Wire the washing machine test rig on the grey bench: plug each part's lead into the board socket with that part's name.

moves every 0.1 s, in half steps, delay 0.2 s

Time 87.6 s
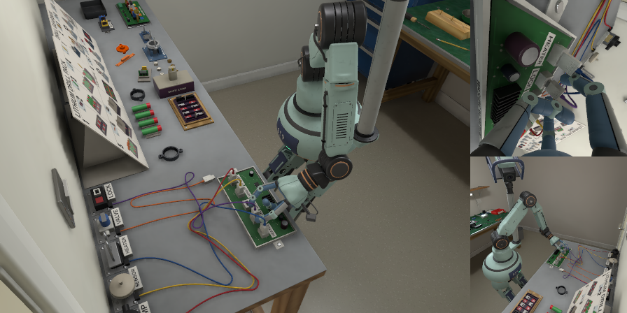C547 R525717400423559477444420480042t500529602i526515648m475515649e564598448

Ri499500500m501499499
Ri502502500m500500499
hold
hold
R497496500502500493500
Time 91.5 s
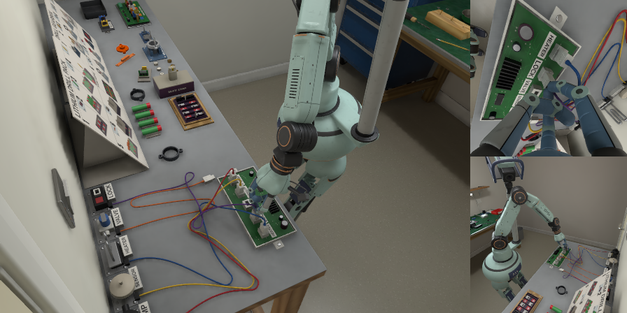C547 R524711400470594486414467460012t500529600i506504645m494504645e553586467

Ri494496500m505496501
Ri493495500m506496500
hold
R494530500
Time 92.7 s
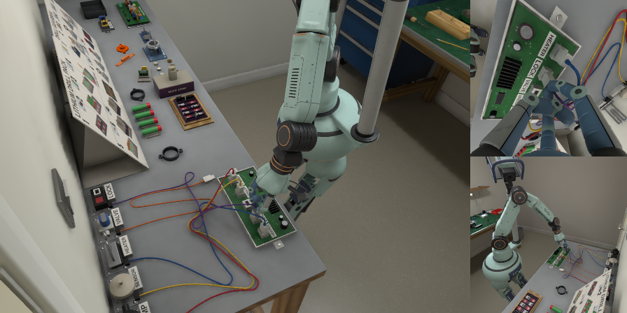C547 R524710400471595486414468460013t500528602i508504645m494503645e553586467

Ri508506499m491505500
Rt500500499i511504500m491505500
Rt500500498i511503501m491505500
Rm491506499
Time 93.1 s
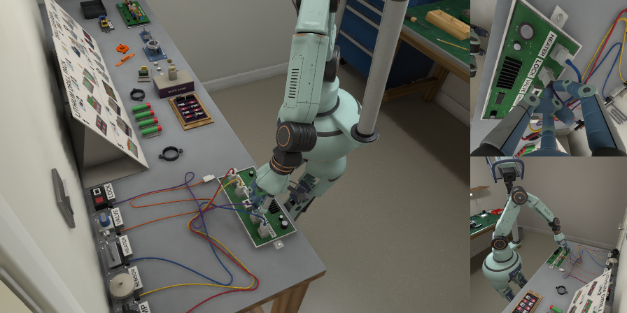C547 R524711400471595487414468460024t500528603i516511645m489506644e553586467

Rm489507501
Ri502501501m492505502
Rt500500501
hold
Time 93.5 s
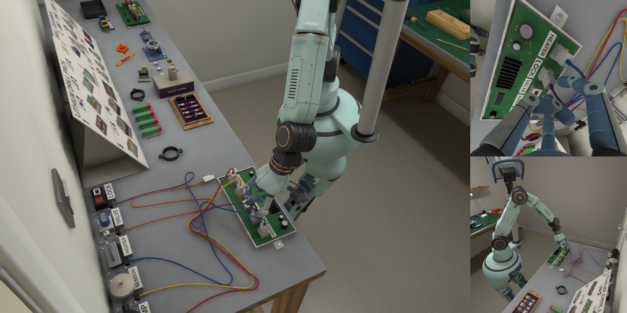C547 R524711400471595487414468460036t500528601i522513646m479512645e553586467

hold
Rt500500501
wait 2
R500492500494500502500
R499482501486498505500
R493470507476498506500
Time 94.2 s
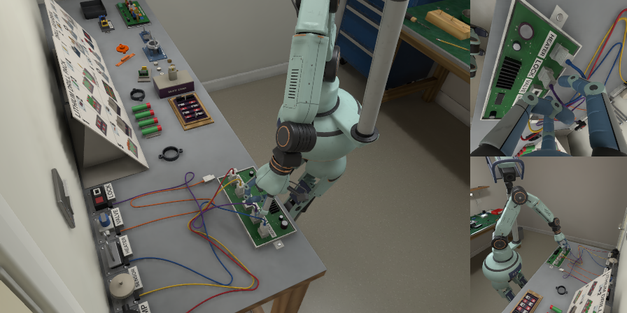C547 R523710400470594485414467460038t500529603i523513646m477513646e553586468

R482464516467498502500
R469468528466496495500
R458476537468496491500
R460486536477498489500
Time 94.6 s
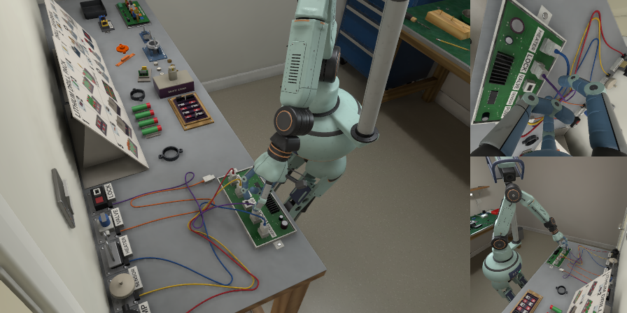C547 R520703403470589465415458467038t500529603i523513646m477513646e553580479

R466494528484500488500
R469498522489500488500
R470500524491500487500
R461498529491498481500
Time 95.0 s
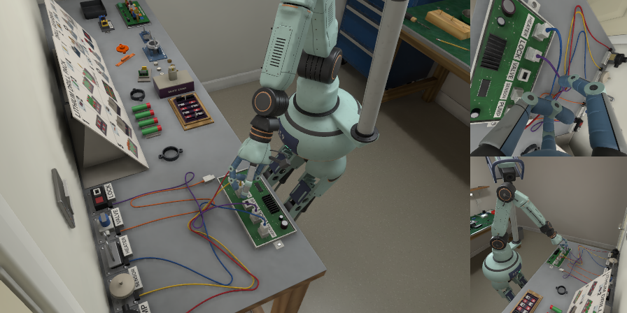C547 R512701409479585452412462472038t500529603i523513646m477513646e551578487

R450498537495494473500
R445500540500492470500
R448502538508492469500
R454500533516490470500
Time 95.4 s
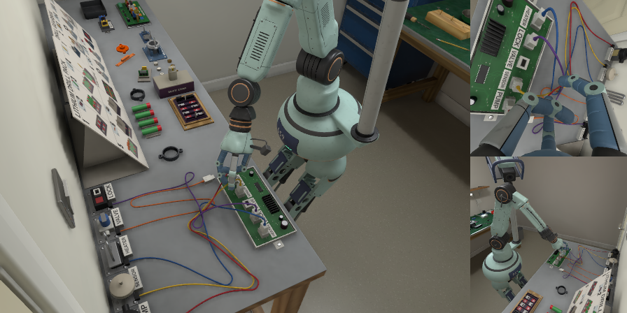C547 R503700416496585448407478471038t500529603i523513646m477513646e545579489

R459502529520490472500
R462502526523490475500
R463500525526492475500
R466502522527492476500
